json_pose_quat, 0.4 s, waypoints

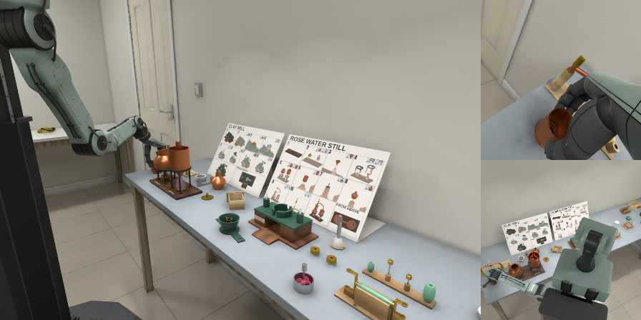R 144 648 59, 0 0 -100, 50 87 0, 51, tips 20 21 149, 31 91 150, 8 91 150, -13 49 79. Base. Camera 740 -779 486, -9 96 -27, 100 9 -1
{"arm": {"position": [0.144, 0.648, 0.059], "rotation": [0.000, 0.258, 0.966, -0.001], "gripper": 0.051, "thumb": [0.020, 0.021, 0.149], "index": [0.031, 0.091, 0.150], "middle": [0.008, 0.091, 0.150], "ring": [-0.013, 0.049, 0.079]}, "base": [0.000, 0.000, 0.000]}

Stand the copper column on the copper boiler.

{"arm": {"position": [0.144, 0.648, 0.068], "rotation": [0.003, 0.261, 0.965, -0.003], "gripper": 0.034, "thumb": [0.021, 0.041, 0.145], "index": [0.030, 0.079, 0.149], "middle": [0.008, 0.080, 0.147], "ring": [-0.013, 0.049, 0.073]}}
